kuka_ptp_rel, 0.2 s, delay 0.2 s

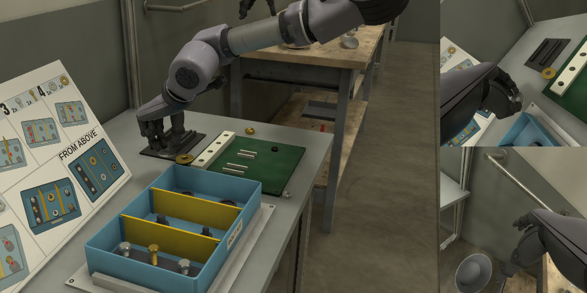R joints -13 0 127 0 -77 0, 390 -270 242, 0 0 -100, 100 0 0, 96, tips 15 -12 123, 26 105 124, 5 106 125, -16 106 122, -40 102 103. L joints -22 42 93 59 -36 -29, 345 470 94, 0 0 -100, -94 35 0, 19, tips 15 -31 123, 22 -64 124, 5 -66 125, -12 -43 56, -28 -40 51. Torso joints 726. Base. Camera -91 1225 513, 35 -83 -44, -92 -38 0

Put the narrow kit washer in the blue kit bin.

R: PTP_REL {A1 0.02, A2 0.05, A3 0.00, A4 0.03, A5 -0.02, A6 0.03}
L: PTP_REL {A1 -4.36, A2 7.27, A3 -6.41, A4 26.40, A5 1.24, A6 -22.37}
L: GRIP(4.0)
L: SET_thumb({thumb_x 0.0, thumb_y 2.0, thumb_z 1.1})
L: SET_index({index_x 0.0, index_y -1.0, index_z 0.8})
